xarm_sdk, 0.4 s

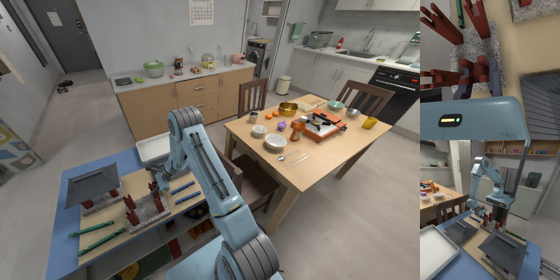R 550 168 114, 1 83 -56, 100 -1 0, 27. Base. Camera 13 141 809, 66 -39 -65, -51 -86 0
arm.set_servo_cartesian([550.2, 168.4, 114.1, 180.0, -56.0, 89.4])
arm.set_gripper_position(319)
base.move(0.0, 0.0, 0.0)

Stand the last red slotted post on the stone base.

arm.set_servo_cartesian([551.2, 168.8, 103.7, 180.0, -55.9, 89.8])
arm.set_gripper_position(0)
base.move(0.0, 0.2, 0.0)
